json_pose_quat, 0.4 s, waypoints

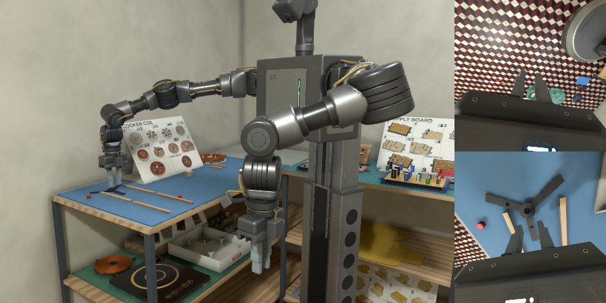R 618 -501 888, 0 0 -100, -92 -40 0, 29. L 499 400 913, 0 0 -100, -94 -35 0, 20. Base. Camera 913 993 1312, -48 -86 -20, -87 49 -1
{"right": {"position": [0.618, -0.501, 0.888], "rotation": [0.001, -0.836, 0.548, -0.001], "gripper": 0.029}, "left": {"position": [0.499, 0.400, 0.913], "rotation": [0.000, 0.820, -0.572, 0.001], "gripper": 0.020}, "base": [0.000, 0.000, 0.000]}

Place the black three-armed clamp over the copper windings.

{"right": {"position": [0.618, -0.498, 0.859]}}
